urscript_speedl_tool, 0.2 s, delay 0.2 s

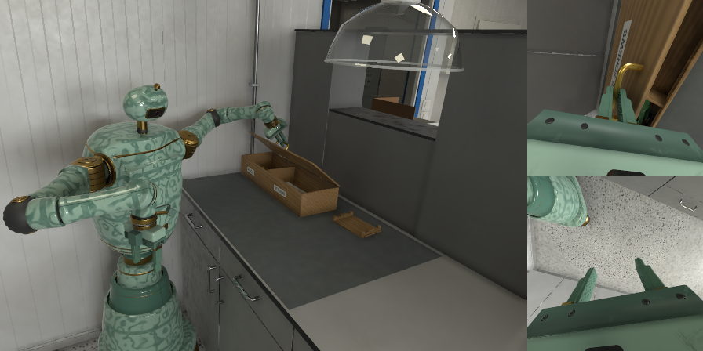R -299 604 892, 0 100 0, 87 1 -49, 68. L 125 482 1812, 51 81 29, -71 59 -39, 10. Base. Camera 1644, 2 34 94, 100 -5 0

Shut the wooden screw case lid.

speedl(in_tool([0.000, 0.000, 0.000, 0.00, 0.00, 0.00]), a=5) # right
rq_move(97) # right
speedl(in_tool([-0.004, 0.059, 0.011, 0.00, 0.00, 0.00]), a=5) # left
rq_move(238) # left
set_base([0.000, 0.000, 0.00])
